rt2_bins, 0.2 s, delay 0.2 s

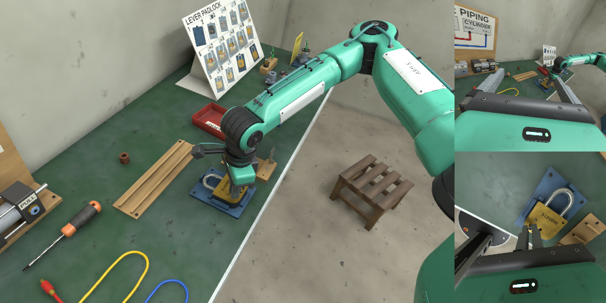R 453 -372 61, -1 0 -100, 46 -89 0, 8. L 506 68 316, 42 -90 -7, -89 -43 15, 110. Base. Camera 410 115 675, 10 -71 -70, -98 -21 7

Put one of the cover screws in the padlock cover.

0 129 128 126 128 128 128 254 128 128 128 128 128 128 0 128 128 128
